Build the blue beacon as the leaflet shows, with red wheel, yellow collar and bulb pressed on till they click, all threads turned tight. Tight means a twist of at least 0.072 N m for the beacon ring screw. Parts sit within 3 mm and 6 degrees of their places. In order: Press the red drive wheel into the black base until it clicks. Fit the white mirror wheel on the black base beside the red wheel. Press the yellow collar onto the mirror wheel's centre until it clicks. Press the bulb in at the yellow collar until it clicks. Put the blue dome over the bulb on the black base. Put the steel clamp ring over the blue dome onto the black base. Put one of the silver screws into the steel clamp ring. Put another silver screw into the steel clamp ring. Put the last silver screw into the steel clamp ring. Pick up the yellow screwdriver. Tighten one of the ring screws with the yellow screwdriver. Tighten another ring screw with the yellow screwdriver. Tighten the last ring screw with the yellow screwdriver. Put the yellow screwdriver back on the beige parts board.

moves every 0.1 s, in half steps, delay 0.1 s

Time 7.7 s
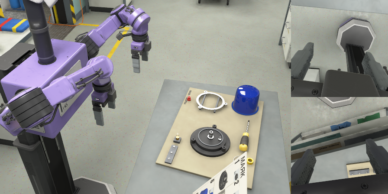C538 R456700484500600500534500594094e422627410 L490688554500600500466500406094e466660630

hold
B500500502
B500500508
B500500517
B500500526
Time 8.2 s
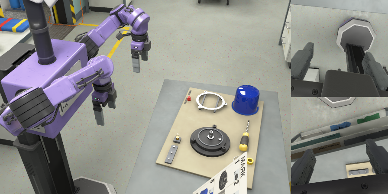C538 R457700486500600500532500595094e424627410 L489688556500600500468500405094e464660631

L500500503 B500500533
B500500541
B500500548
L499500501 B500500555
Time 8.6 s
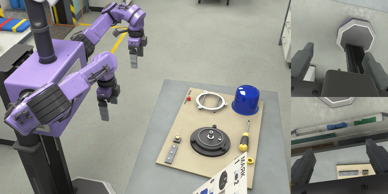C538 R460700492500600500523500597094e433627413 L485688565500600500477500403094e455660637

B500500561
R500500503 B500500566
B500500571
B500500576
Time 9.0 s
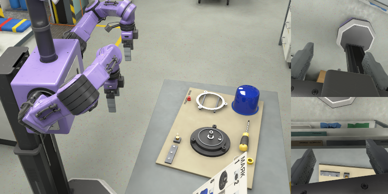C538 R463700505500600500505500600094e450627423 L475688582500600500495500400094e432661646

B500500580
L499500501 B500500582
B500500583
B500500585
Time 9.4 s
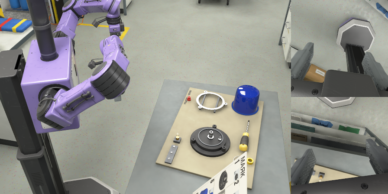C538 R464700523500600500481500598094e470627439 L457688600500600500519500402094e401661652

B500500586
B500500585
B500500583
B500500581
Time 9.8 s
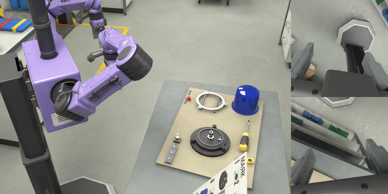C538 R460700541500600500457500590094e487627461 L434689614500600500543500410094e367661651

B500500579
B500500575
B500500570
B500500564
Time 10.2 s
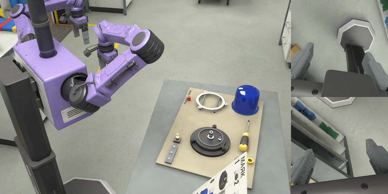C538 R452700556500600500438500578094e498627485 L411689621500600500562500422094e337661642

L501498499 B500500558
B500500552
B500500545
R501500499 L501500499 B500500538
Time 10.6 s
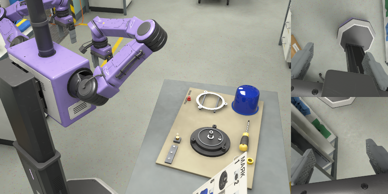C538 R445700566500600500426500567094e501627505 L393688623500600500574500433094e316661631

B500500530
B500500522
B500500514
R501500499 L503500500 B501500505
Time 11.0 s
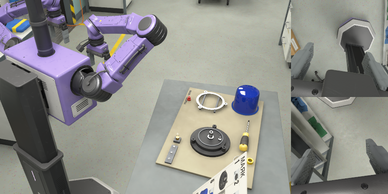C538 R441700570500600500421500561094e502627515 L384688623500600500580500440094e306661623

B509500494
L503500500 B524500481
B540499469
R511504509 L512504511 B549498462
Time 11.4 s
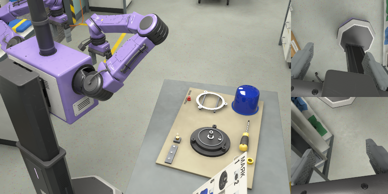C538 R445700572501600501422500563094e505627517 L390688627501600501578500437094e309661627

R512504508 B550498461
L506500500 B542499468
B528499479
B512500491
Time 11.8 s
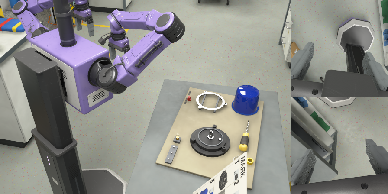C538 R466701583499600499429500571094e517627520 L417689644499600500571500430094e335660651

hold
R492496497 L490498495 B500500501
B502500499
B504500497
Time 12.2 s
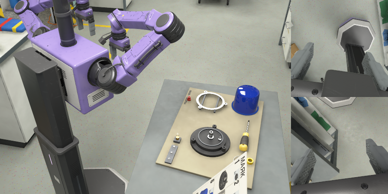C538 R466700583500600500430500571094e519627521 L417688643500600500570500429094e339660654

R505502503 B505500496
B506500495
B507500494
B507500494
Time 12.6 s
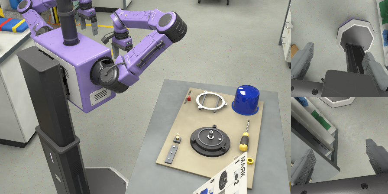C538 R468700584500600500431500572094e520627521 L421688645500600500570500428094e341660656

B508500494
B509500493
B510500492
B510500492
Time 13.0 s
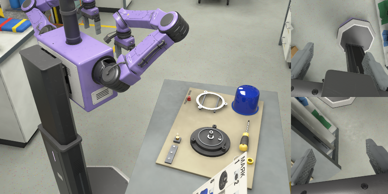C538 R472700585500600500432500573094e522627521 L425688647500600500568500427094e346660660

B510500492
B511500492
B511500492
B511500492
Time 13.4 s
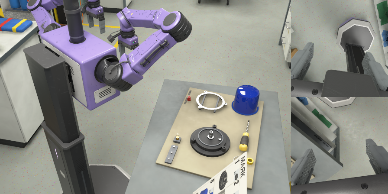C538 R476700587500600500434500575094e525627521 L431688650500600500567500425094e352660664

B511500491
B511500491
B510500492
B510500493
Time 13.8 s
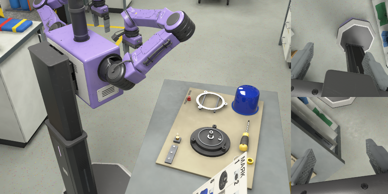C538 R481700588500600500436500577094e528627522 L437688652500600500565500424094e359660669

B510500493
B510500492
B509500493
B508500494
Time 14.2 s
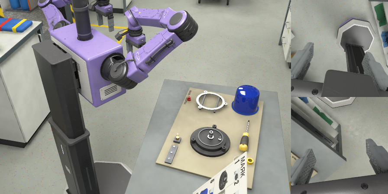C538 R485700590500600500437500578094e531627522 L443688655500600500563500422094e365660673

B507500495
B506500495
B506500495
B505500496
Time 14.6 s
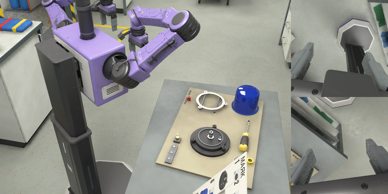C538 R487700590500600500439500579094e533627522 L446688656500600500562500421094e369660676

B504500497
hold
hold
B501500500
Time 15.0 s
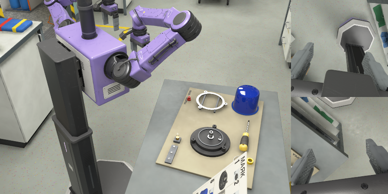C538 R489700591500600500439500579094e534627522 L449689657500600500561500421094e372660677

hold
B502500499
B502500498
B503500497
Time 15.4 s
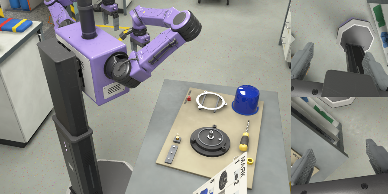C538 R489700591500600500439500579094e534627522 L449688657500600500561500421094e372660678

B504500497
B504500497
B505500496
B505500496
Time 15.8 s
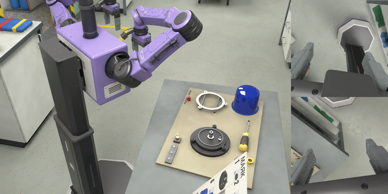C538 R491700591500600500440500580094e535627522 L451688658500600500560500420094e374660679

B505500496
B505500496
B505500496
B505500496
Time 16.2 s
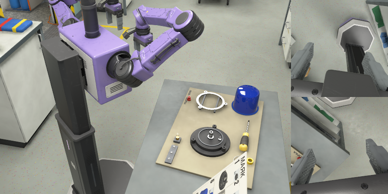C538 R493700592500600500441500581094e536627522 L454688659500600500559500420094e377660681

B504500497
B504500497
hold
B502500498
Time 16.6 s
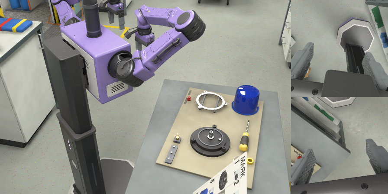C538 R495700593500600500442500581094e538627522 L457689660500600500559500419094e381660683

hold
hold
hold
R501500499500502500460
R509506495500506500460
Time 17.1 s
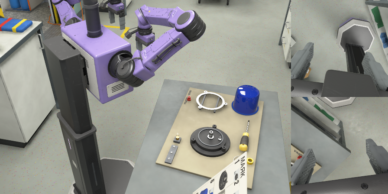C538 R495700592500600500442500581094e538627522 L457688660500600500558500419094e381660683

R520516490500514500460
R539528481500526500476
R554538473500538500500
R573550464500550500500
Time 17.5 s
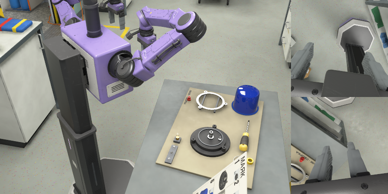C538 R498702591500600500447500585030e539628520 L457688660500600500558500419094e381660683

R586560458500560500500
R596568451500566500500
R602572449500570500500
R603574448500572500500
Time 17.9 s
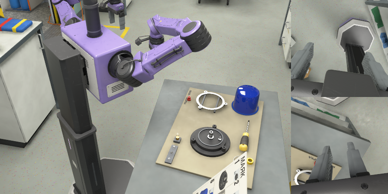C538 R511711585499600500475500597030e542633511 L457688660500600500558500419094e381660683

R605574446499574499500
R606574448499574499500
R605574449499574499500
R600572450499572499500
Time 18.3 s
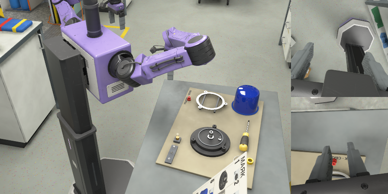C538 R527723577499600500515500599030e544641499 L457688660500600500558500419094e381660683

R595568453499566499500
R582558459500556497500
R567548467500546497500
R545540478499532499500
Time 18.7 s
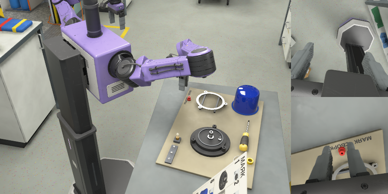C538 R542734570499600500549500587030e545648491 L457688660500600500558500419094e381660683

R526534487499518499500
R513524494
hold
hold
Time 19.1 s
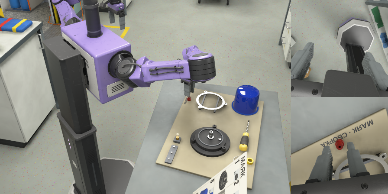C538 R548740567500600500561500579030e545651490 L457688660500600500558500419094e381660683

hold
hold
R500516500
R500532497
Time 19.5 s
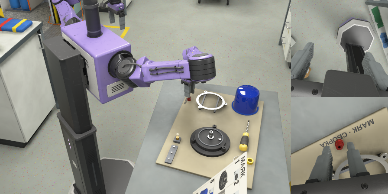C538 R548740567500600500561500579030e545651490 L457688660500600500558500419094e381660683

R502540496
R502536496
R501522499
hold
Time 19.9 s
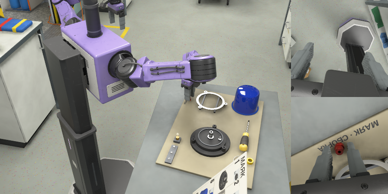C538 R549746566500600500561500579030e546653491 L457688660500600500558500419094e381660683

hold
hold
R500500500500500500470
hold
hold
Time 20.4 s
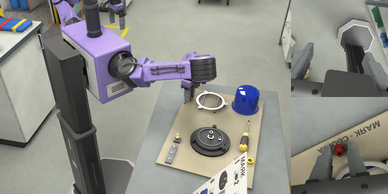C538 R548747566500600500561500579025e547653492 L457688660500600500558500419094e381660683

hold
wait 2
R502480493500502500500
R505462482500506500500
R516454448500516500500
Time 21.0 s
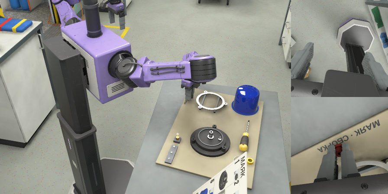C538 R549745566500600500562500579013e547653491 L457689660500600500558500419094e381660683

R526460412500526500500
R533468381500534500500
R539476366500538500500
R537480365499538501500e395674371
